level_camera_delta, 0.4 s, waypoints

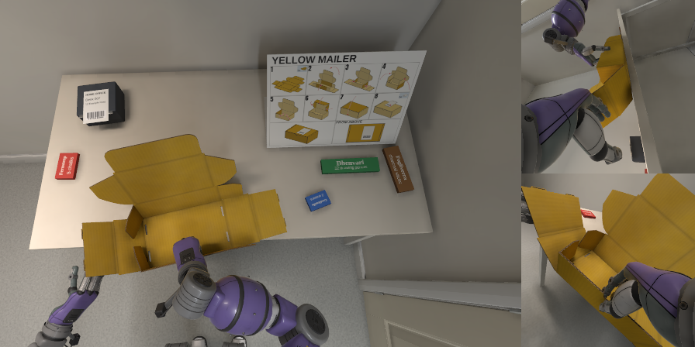R -177 860 48, 1 100 -4, -40 4 91, 0, tips 18 41 124, 26 54 125, 5 51 124, -12 48 121. L -460 867 27, -21 21 95, -88 38 -28, 60, tips 15 -9 124, 21 -84 126, 4 -84 125, -12 -85 122. Base. Camera 1721, 1 95 32, 100 -1 0

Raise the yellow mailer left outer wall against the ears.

R500501500500500500500t500532483i493482491m500495497r500496497 L535473508487510477501t500500500i500500500m500500500r500500500 B500500500
